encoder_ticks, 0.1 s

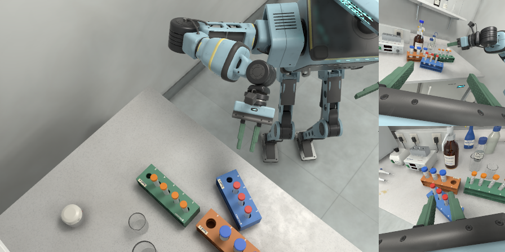R joints 25 102 31 134 -118 76 66, 491 -413 239, 82 -25 -52, -26 -96 5, 26. L joints 83 14 -32 135 -124 67 21, 414 -46 259, 34 -93 -9, -94 -35 6, 110. Torso joints 352. Camera 919 -547 1175, -47 -2 -88, 4 100 -4
2333,3210,2405,3572,708,2911,2802,26,2990,2209,1684,3590,635,2815,2290,110,352

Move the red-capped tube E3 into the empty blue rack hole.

2337,3210,2407,3574,712,2916,2802,26,2990,2209,1684,3590,635,2816,2291,110,352
